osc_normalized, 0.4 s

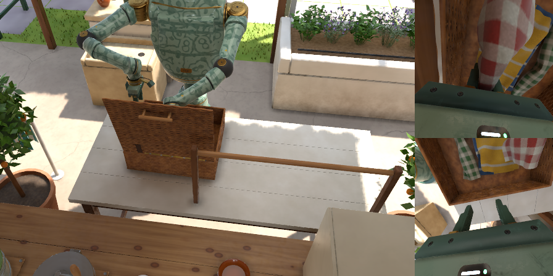R 402 -185 246, 0 1 -100, 100 0 0, 52. L 539 6 135, 12 -1 -99, -99 -1 -12, 19. Base. Camera 1727 342 1474, -67 -10 -73, -14 99 0

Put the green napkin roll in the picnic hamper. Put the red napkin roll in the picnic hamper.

[0.000, 0.000, 0.000, 0.000, 0.000, 0.000, 0.05, 0.018, 0.001, -0.178, -0.011, -0.007, 0.001, 1.00, 0.000, 0.000, 0.000]
